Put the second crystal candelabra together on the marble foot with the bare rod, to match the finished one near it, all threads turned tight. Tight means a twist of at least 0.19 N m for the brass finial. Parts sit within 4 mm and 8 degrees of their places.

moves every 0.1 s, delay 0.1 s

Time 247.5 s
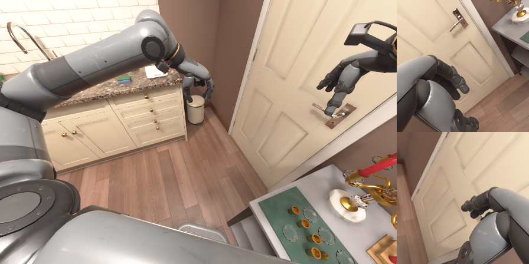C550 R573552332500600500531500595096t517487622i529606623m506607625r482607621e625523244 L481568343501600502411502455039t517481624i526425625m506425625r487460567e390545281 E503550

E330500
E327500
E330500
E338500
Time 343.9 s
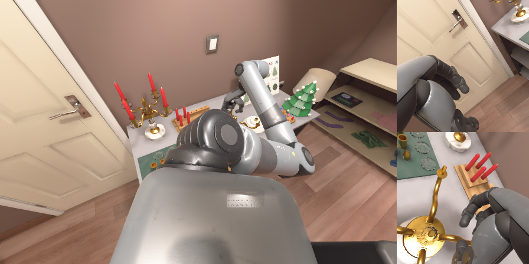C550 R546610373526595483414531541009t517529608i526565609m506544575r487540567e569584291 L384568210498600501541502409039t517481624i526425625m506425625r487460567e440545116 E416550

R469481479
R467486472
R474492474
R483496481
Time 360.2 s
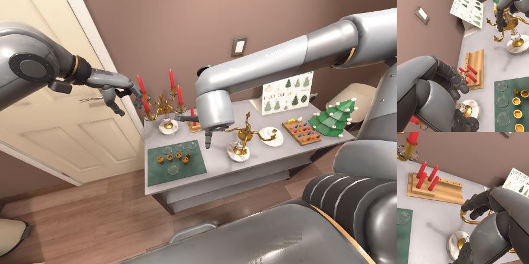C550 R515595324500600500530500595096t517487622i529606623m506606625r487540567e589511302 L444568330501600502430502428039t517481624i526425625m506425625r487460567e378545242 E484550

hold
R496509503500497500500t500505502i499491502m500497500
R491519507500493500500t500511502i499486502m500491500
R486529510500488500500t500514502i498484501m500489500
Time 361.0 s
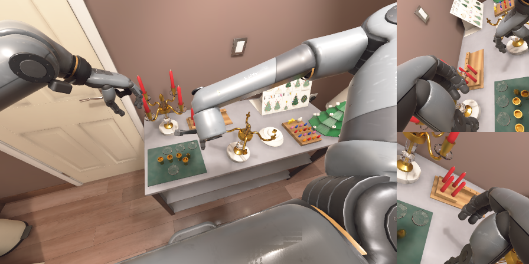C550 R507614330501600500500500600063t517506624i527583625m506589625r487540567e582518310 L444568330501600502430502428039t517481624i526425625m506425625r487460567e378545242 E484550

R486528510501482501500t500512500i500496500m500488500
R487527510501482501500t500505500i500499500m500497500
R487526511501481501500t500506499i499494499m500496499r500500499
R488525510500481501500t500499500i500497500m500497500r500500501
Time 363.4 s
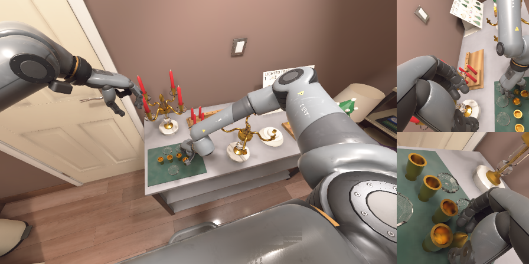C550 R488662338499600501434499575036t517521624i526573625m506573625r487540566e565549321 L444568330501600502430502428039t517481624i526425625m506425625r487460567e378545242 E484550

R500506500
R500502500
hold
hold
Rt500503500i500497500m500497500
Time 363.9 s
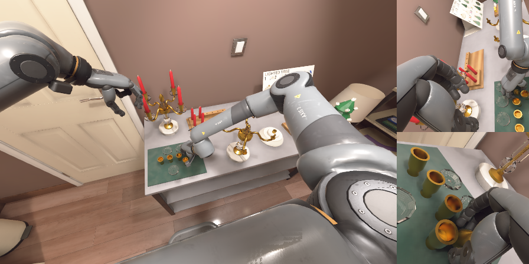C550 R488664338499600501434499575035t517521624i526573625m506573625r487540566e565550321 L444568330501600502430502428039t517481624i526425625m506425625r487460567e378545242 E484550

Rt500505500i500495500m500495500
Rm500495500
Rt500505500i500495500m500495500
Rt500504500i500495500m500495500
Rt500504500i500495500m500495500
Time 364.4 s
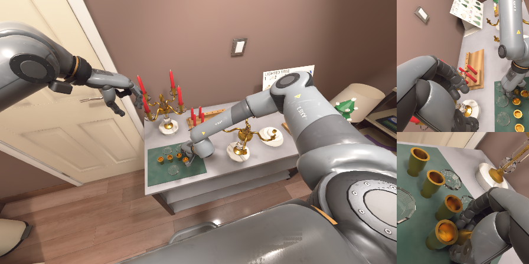C550 R488664338499600501434499575024t517526624i525567625m506567625r487540566e565550321 L444568330501600502430502428039t517481624i526425625m506425625r487460567e378545242 E484550

Rt500504500i500495500m500497500
Rt500499500i500495500m500500499
Rt500502500i500499500m500498500
Rt500508498i500497499m500495498
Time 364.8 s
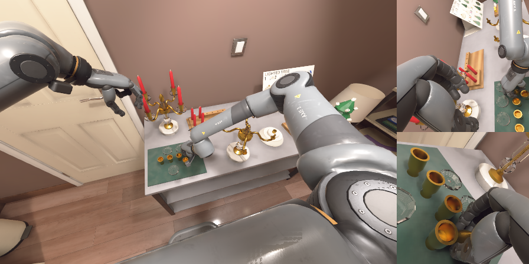C550 R488663338499600501434499575021t517527624i525562625m506565625r487540566e565550321 L444568330501600502430502428039t517481624i526425625m506425625r487460567e378545242 E484550

Rt501514496i500496498m500493498r500500497
hold
Rt501513497i500495499m500493498r500500497
Rt501512497r500500497
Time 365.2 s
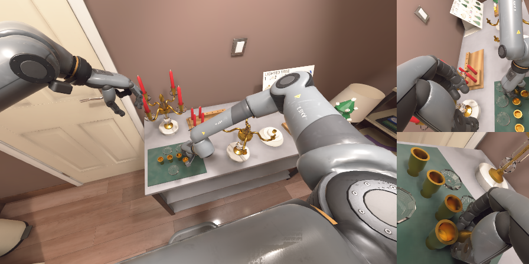C550 R488664338499600501434499575018t517529623i525562624m506564625r487540564e565550321 L444568330501600502430502428039t517481624i526425625m506425625r487460567e378545242 E484550

Rr500500497
Rr500500497
hold
Ri500495498m500493497r500501497
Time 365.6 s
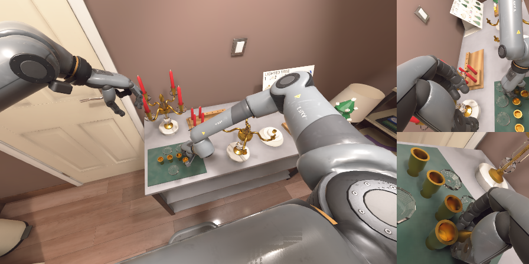C550 R488664338499600501434499575018t517529624i525562625m506564625r487540560e565550321 L444568330501600502430502428039t517481624i526425625m506425625r487460567e378545242 E484550

R500496500
R500491500500501500500
R502483500500504500500r500501498
R504476500500508500500
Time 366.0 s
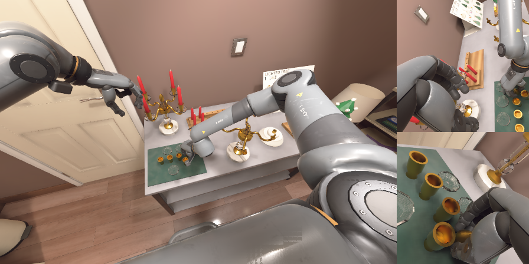C550 R489660338499600501436499577018t517529624i525562624m506564625r487541558e566547321 L444568330501600502430502428039t517481624i526425625m506425625r487460567e378545242 E484550

R509473500500512500500t501513496i500494498m500492497r500501499
R515475500500516500500t501515496i499493498
R518475501500517500500t501517496m500491497r500501500
R520475502500517500500t501516495
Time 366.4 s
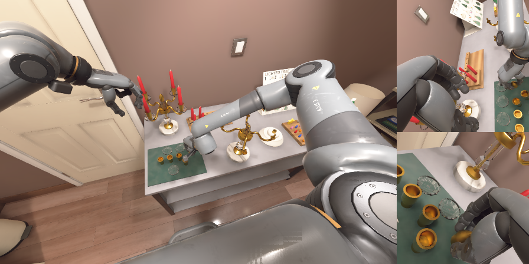C550 R494648338499600502454498589017t517529624i525562624m506564625r486542557e573541319 L444568330501600502430502428039t517481624i526425625m506425625r487460567e378545242 E484550

R522474502499517500500e515483493
R522473502499518500500m500490496e515482492
R523472502500518499500e516483491
R523471502500517499500e516484490
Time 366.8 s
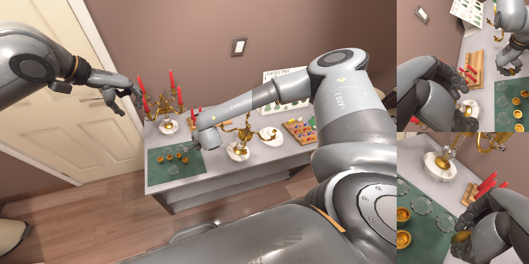C550 R504636339499600501479498598017t517530623i525562624m506564625r486543557e580534316 L444567330501600502430502428039t517481624i526425625m506425625r487460567e378545242 E484550

R523470502500517500500e516483489
R524470502500517500500
R525469503499518499500
R525468503499518499500
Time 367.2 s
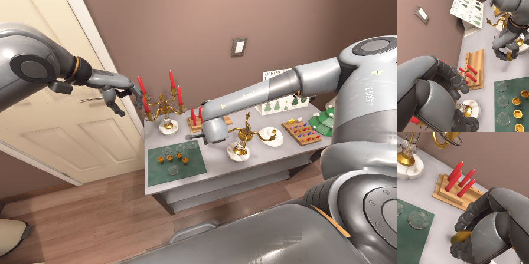C550 R514624340499600501506499600017t517530623i525562624m506564625r486543557e588527310 L444568330501600502430502428039t517481624i526425625m506425625r487460567e377545242 E484550

R525468503500517499500
R526468503500517500500
R528468503500518500500
R531469504499518499500
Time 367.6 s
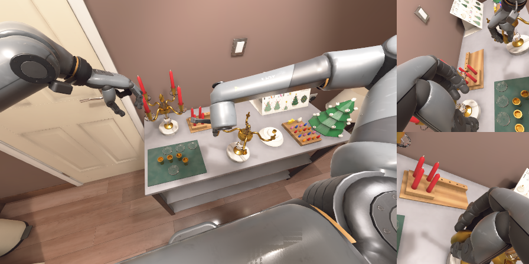C550 R526610342499600502532498595017t517530623i525562624m506564625r486543557e596522302 L444568330501600502430502428039t517481624i526425625m506425625r487460567e378545242 E484550

R535472504499517499500
R538475503500517500500
R543481503500517500500
R548487503500516499500
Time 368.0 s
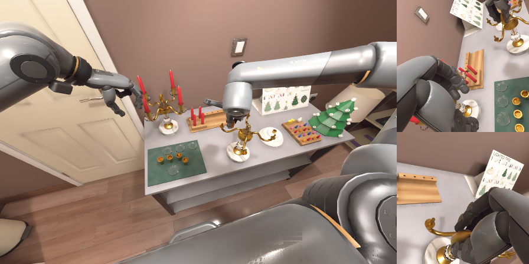C550 R542599343500600501555499583017t517530623i525562624m506564625r486543557e607521291 L444568330501600502430502428039t517481624i526425625m506425625r487460567e378545242 E484550

R549496503500514499500
R546503503500511500500
R535506502499507500500
R523506501500504499500
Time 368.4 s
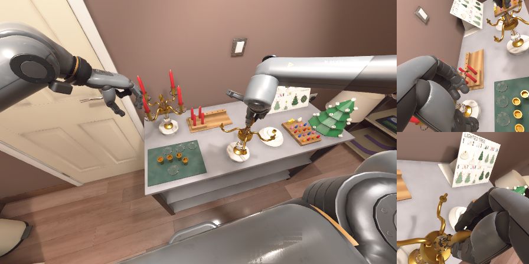C550 R561599344500600501568499573017t517530623i525562624m506564625r486543557e614523278 L444568330501600502430502428039t517481624i526425625m506425625r487460567e377545242 E484550

R511504500500502499500
hold
hold
hold
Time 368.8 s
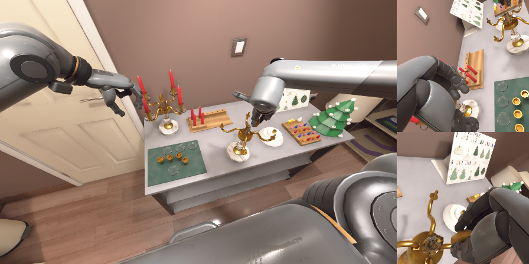C550 R564600344501600501570499572017t517530623i525562624m506564625r486543557e616524277 L444568330501600502430502428039t517481624i526425625m506425625r487460567e378545242 E484550

hold
R498500501
R496500503
R495500503
R495500503501500499500
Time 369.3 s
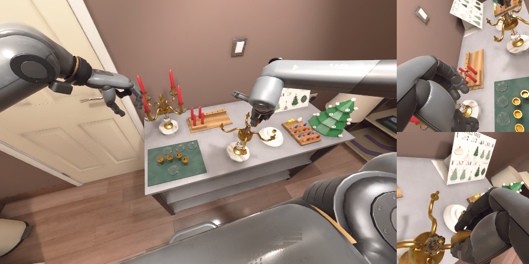C550 R563600345501600501570499572017t517530623i525562624m506564625r486543557e614524279 L444568330501600502430502428039t517481624i526425625m506425625r487460567e377545242 E484550

R496500503
R496501502
R496501502
R495500503
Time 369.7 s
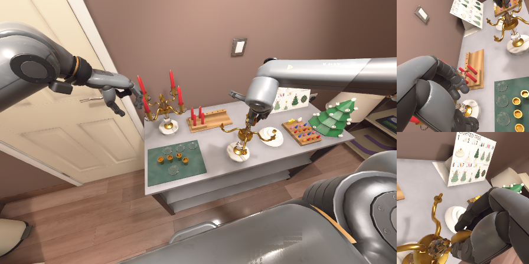C550 R561601346502600502570497572017t517530623i525562624m506564625r486543557e613523281 L444568330501600502430502428039t517481624i526425625m506425625r487460567e377545242 E484550

R495501503500500499500
R496502502
R498503501
R499504500
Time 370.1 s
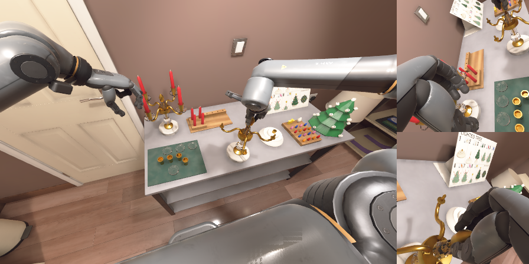C550 R560602347503600502570497572017t517530623i525562624m506564625r486543557e612523284 L444568330501600502430502428039t517481624i526425625m506425625r487460567e378545242 E484550

R500503500
R500503500t502516496
R500503500
R500502500
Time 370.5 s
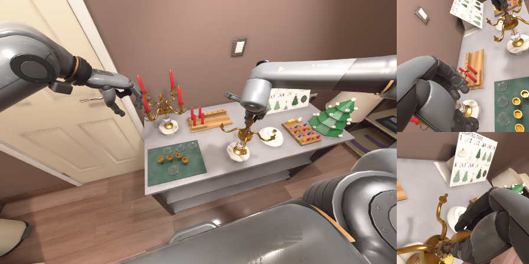C550 R559603347503600502570497572017t517529623i525562624m506564625r486543557e611524285 L444568330501600502430502428039t517481624i526425625m506425625r487460567e377545242 E484550

R500502500
R500500500
hold
hold
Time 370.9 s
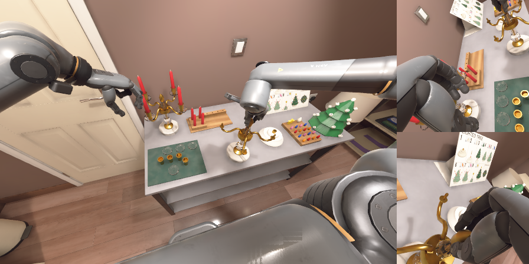C550 R559603347503600502570497572017t517529624i525562624m506564625r486543557e611524285 L444568330501600502430502428039t517481624i526425625m506425625r487460567e378545242 E484550

hold
hold
hold
hold
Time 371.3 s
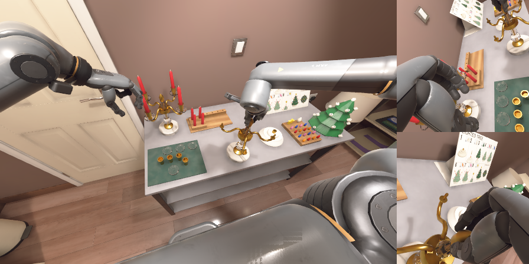C550 R559603347503600502570497572017t517529624i525562624m506564625r486543557e611524285 L444568330501600502430502428039t517481624i526425625m506425625r487460567e378545242 E484550

R500499500
hold
R501499500
hold
hold
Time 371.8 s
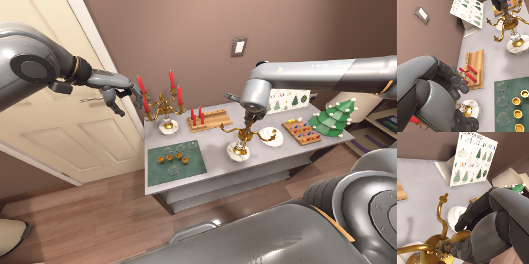C550 R560603347503600502570497572017t517529624i525562624m506564625r486543557e611524285 L444568330501600502430502428039t517481624i526425625m506425625r487460567e378545242 E484550

hold
R500500499
R500502499
R500503500
R500503500
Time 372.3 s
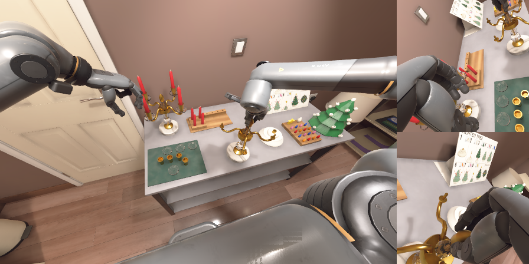C550 R560604347503600502570497572017t517529624i525562624m506564625r486543557e611524285 L444568330501600502430502428039t517481624i526425625m506425625r487460567e377545242 E484550

R500503500
R499503500
R499502499
R500499500
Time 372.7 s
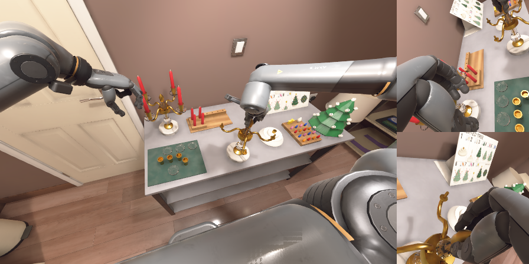C550 R560605347503600502570497572017t517530624i525562625m506564625r486543557e611524285 L444568330501600502430502428039t517481624i526425625m506425625r487460567e377545242 E484550

hold
hold
R499500499
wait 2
R499500500500515500500
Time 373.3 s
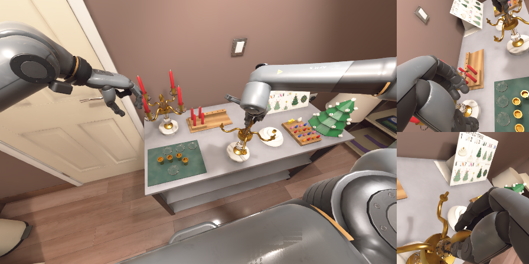C550 R560605347503600502570497572017t517530624i525562625m506564625r486543557e611524285 L444568330501600502430502428039t517481624i526425625m506425625r487460567e377545242 E484550

R500500500500533500500t501513496m500492497
R500500501500544500500i500494498
R501500501499551500500t501512497
R501500500499554501500e476506528
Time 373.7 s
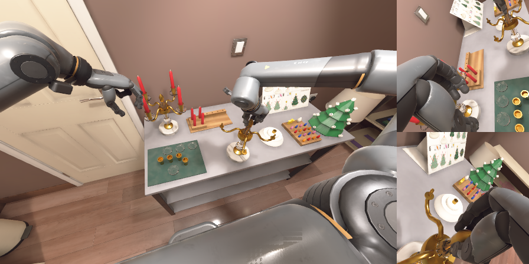C550 R560605347503600501596497529017t517530624i525562625m506565625r486543557e602525298 L444568330501600502430502428039t517481624i526425625m506425625r487460567e378545242 E484550

R501500500500555501500t502513496m500491496
R501500499500555500500i500493498m500490496
R501500499500555500500
R501500499499554500500t501515496i499492498
